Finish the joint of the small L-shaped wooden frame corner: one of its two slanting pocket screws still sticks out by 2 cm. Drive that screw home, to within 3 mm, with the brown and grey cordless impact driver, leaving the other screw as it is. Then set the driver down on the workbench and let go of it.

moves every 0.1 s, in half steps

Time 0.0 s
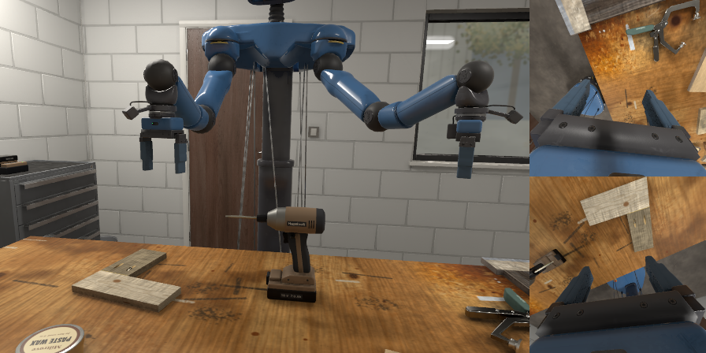C509 R438534457500600499409500541094e447500533 L625532451500600499447499415094e594495522

R500500500500500500460
R497498501502514494460 L494498500497502497500
R496498501503534486460 L486496497492504493500
R490496499505554480500 L475494493488506492500
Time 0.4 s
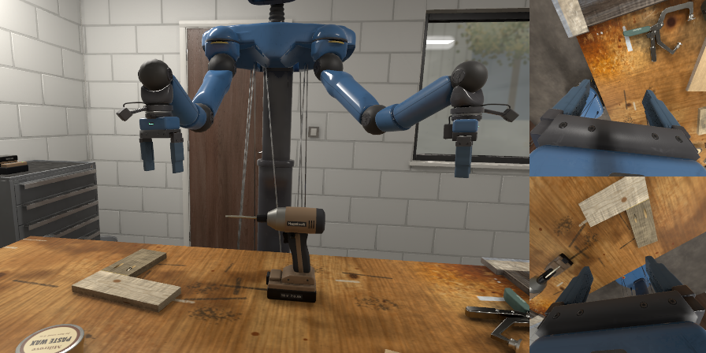C509 R437534457507600500418505557090e445499532 L623531451504600495445498417094e592498523

R486494497507572475500 L465492492483510488500
R485492495511582470464 L459490490480512484500
R485490495513584471500 L457490491480512484500
R486486493516584472500 L455490490480514484500
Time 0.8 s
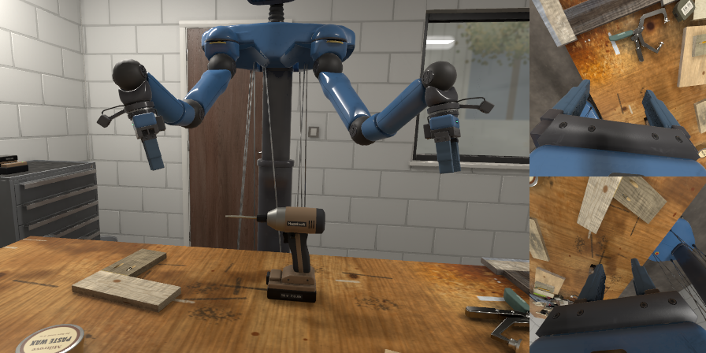C509 R434532456528596498469511595047e437496532 L613529448514597479437492423094e584507528

R484486490518584473500 L455490490478514486500
R484484490521584471500 L455488490478514486500
R484482490523582472500 L451488489478514486500
R481482487525580471500 L448484490478514486500
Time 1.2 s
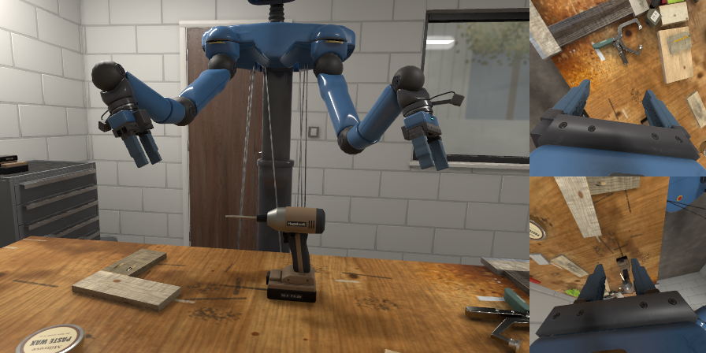C509 R430528453545589490533494594047e430494533 L602527446521589461428487432094e576515535

R479482486528580470500 L448482492478516486500
R479482486530580468500 L445480493476516485500
R479482486531578466500 L443480493476516485500
R478480484531576466500 L443478494476518485500
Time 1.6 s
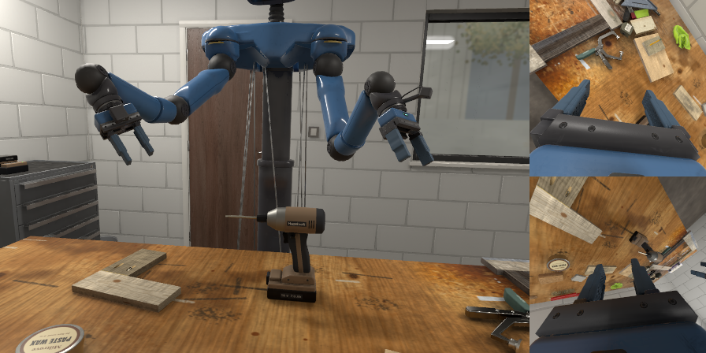C509 R425524450557579478575462554047e425493534 L590522444525578442418485445094e569522542

R476480483534576465500 L442474496476518485500
R476480485535574461500 L440472496475518487500
R476482485536574460500 L436470496473518486500
R474482482536572458500 L433468497473518486500
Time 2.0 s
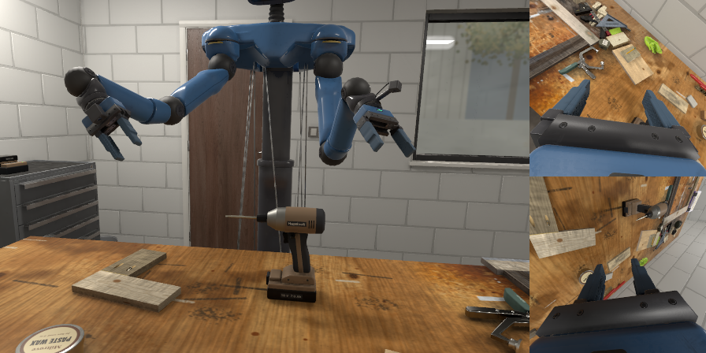C509 R420520446562569464573432495047e420493537 L576516443524561425410485460094e563527550

R473480482534570457500 L432466499474520484500
R471480481535570455500 L429466502472520484500
R470482483535568451500 L426466505471520485500
R468482482533566448500 L423462507471522485500
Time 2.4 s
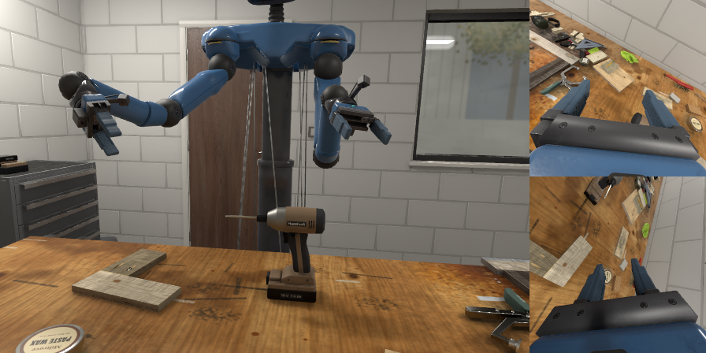C509 R413516442562558448529421446047e417495540 L559508444517541410403490477094e559531559

R466484482534564446500 L418460509471524485500
R466482482534564446500 L412462513469524485500
R466482483533564444500 L409464516469524485500
R466484483527560442500 L406464520469526487500
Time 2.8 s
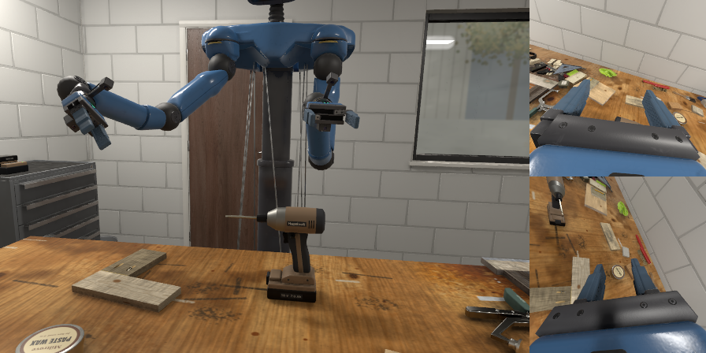C509 R405512437555548432465439429047e415498543 L540499447503518402400498497094e556534567

R467486484525556443500 L405466523469526487500
R472488488519546452500 L417474524474522489500
R481492493512532466500 L441482517481516493500
R489496496507518481500 L467490509489510496500
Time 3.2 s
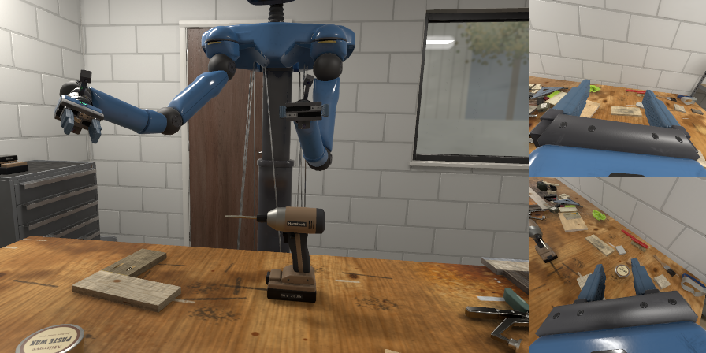C509 R400510435547541422429465439047e416502546 L523494452489501401401507511094e555535573

L489498502
hold
hold
hold
R502500501 L499502502
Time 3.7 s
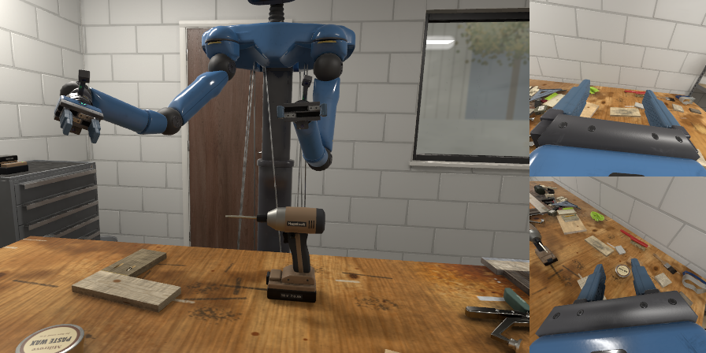C509 R400510435547541422428466440047e416502546 L523494452488500401401507512094e555536574

R500506500e502510501 L499508502e500508500
R500516500e500518500 L500516500e500518500
R500524500e500526500 L500522500e500526500
R500530500e500532500 L500530500e500532500
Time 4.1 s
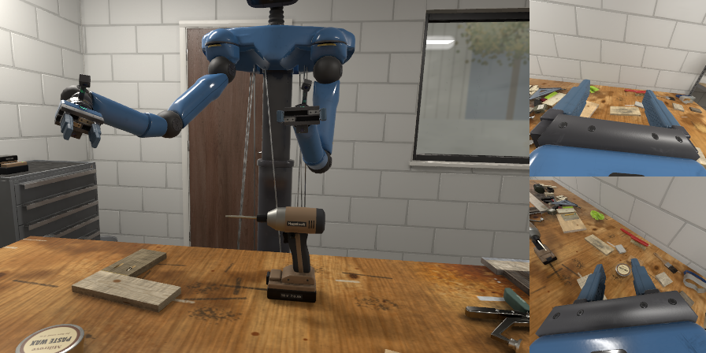C509 R400514435547541421428466440047e416506546 L523498452488500401401507512094e555539574

R500538500e502540501 L500538500e502538501
R500544500e502542501 L500544500e501542503
R500550500e501544503 L500550500e502542505
R500546500e501544503 L502548501e502542505
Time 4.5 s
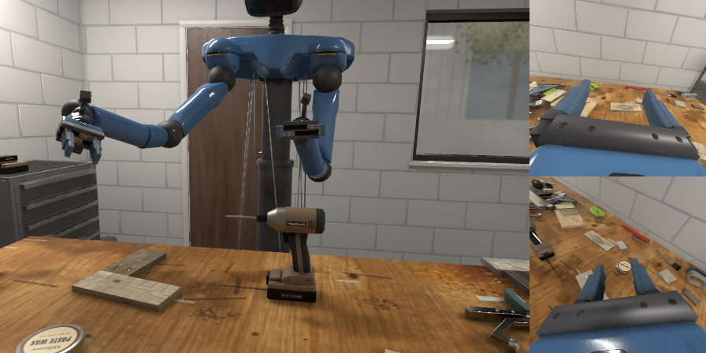C509 R400524435547541421428466440047e416515546 L523508452488500401401507512094e555548574

R499544502e501544503 L502544501e501542503
R499540502e502542501 L500540500e500542500
R502538501e502542501 L500538500e500540500
R500540500e502540501 L499538502e500540500
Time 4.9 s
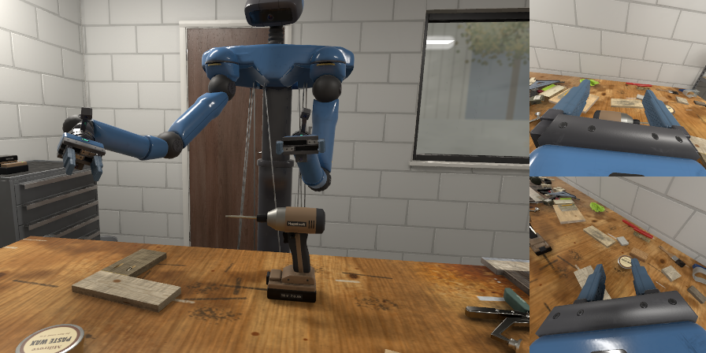C509 R400533435547541421428466440047e416524546 L523518452488500401401507512094e555557574

R500538500e500540500 L499538502e500540500
R500538500e500542500 L500540500e500540500
R500542500e502542501 L500540500e502540501
R500540500e502542501 L502538501e502540501
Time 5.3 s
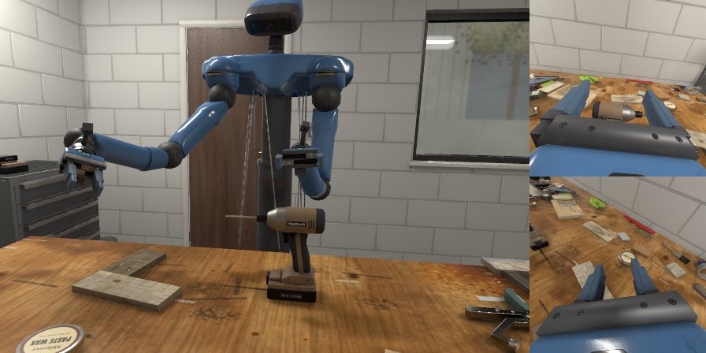C509 R400543435547541421428466440047e416533546 L523527452488500401401507512094e555567574

R500536500e500542500 L500538500e500540500
R500538500e500542500 L500540500e500542500
R500542500e502544501 L500542500e501542503
R501540503e502542501 L500540500e502540501
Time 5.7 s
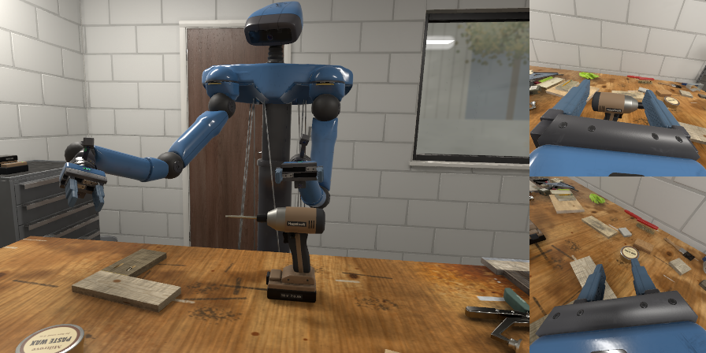C509 R400552435547541421428466440047e416543546 L523536452488500401401507512094e555576574

R501538503e502542501 L500538500e500540500
R500538500e500542500 L501538503e500540500
R500540500e500542500 L501540503e501542503
R500540500e500542500 L500540500e500540500
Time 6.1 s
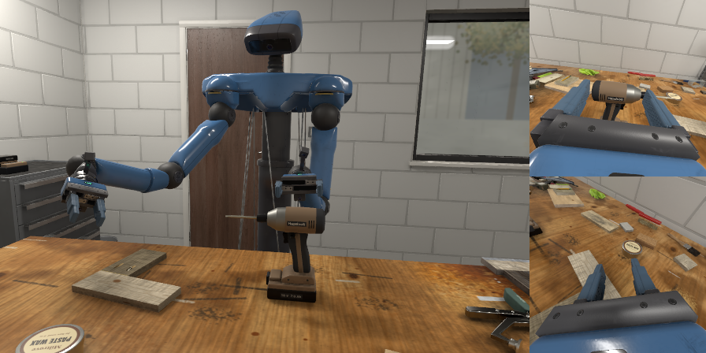C509 R400561435547541421428466440047e416552546 L523545452488500401401507512094e555585574

R500540500e500542500 L500540500e500540500
R500542500e500542500 L500542500e502540501
R500540500e500542500 L500540500e500540500
R500538500e500542500 L500538500e500540500
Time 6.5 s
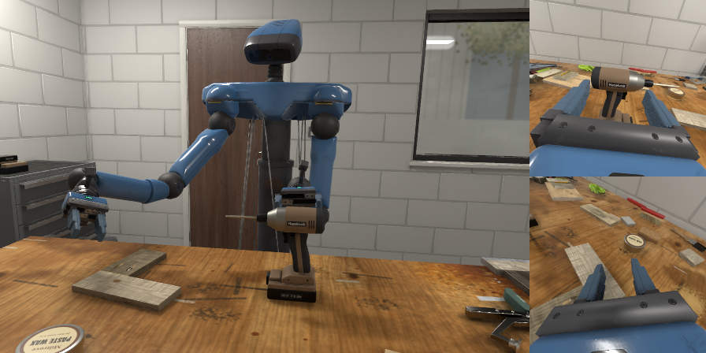C509 R400570435547541421428466440047e416561546 L523554452488500401401507512094e555594574

R500538500e500542500 L500538500e500540500
R500540500e500542500 L500540500e500540500
R500540500e502542501 L500540500e501540503
R499538502e502542501 L500538500e502540501
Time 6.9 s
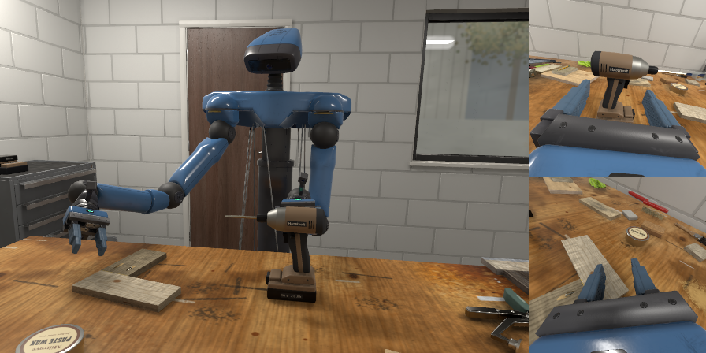C509 R400579435547541421428466440047e416570546 L523563452488500401401507512094e555603574

R499532502e500540500 L499532502e501540498
R500526500e500536500 L501524503e499536496
R500516500e500524500 L500516500e499524497
R502508501e500512500 L500510500e500510500
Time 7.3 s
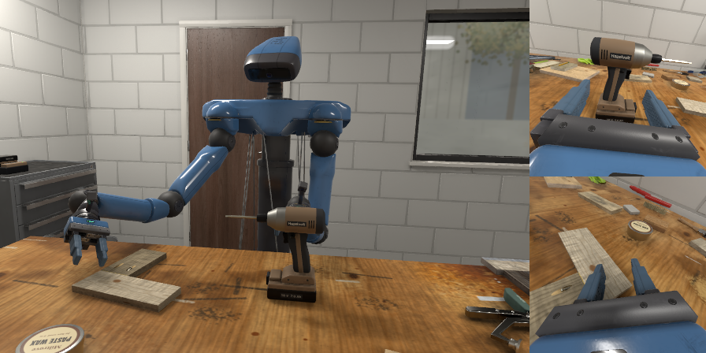C509 R400585435547541422428466439047e416578546 L523569452488500401401507512094e555611573

hold
hold
hold
hold
